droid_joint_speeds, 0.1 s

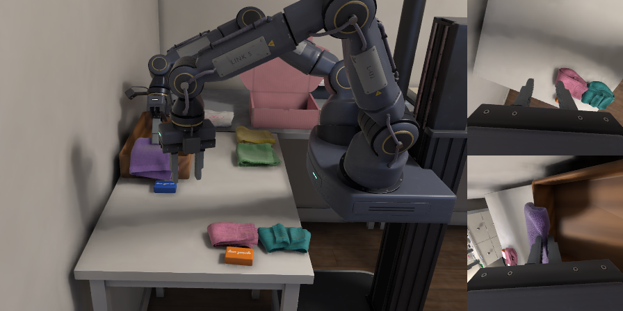R joints 5 62 18 58 1 59 4, 630 -41 874, 1 59 -81, -1 -81 -59, 9. L joints 7 30 1 87 -18 60 -68, 515 278 932, 3 -8 -100, -94 -34 0, 40. Torso joints 480. Base. Camera 440 1113 1371, -3 -91 -42, -100 2 3

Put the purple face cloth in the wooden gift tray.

[0.15, -0.01, 0.00, 0.03, 0.00, 0.02, -0.14, 0.96, 0.00, 0.00, 0.00, 0.00, 0.00, 0.00, 0.00, 0.63, 0.000, 0.000, 0.000, 0.00]
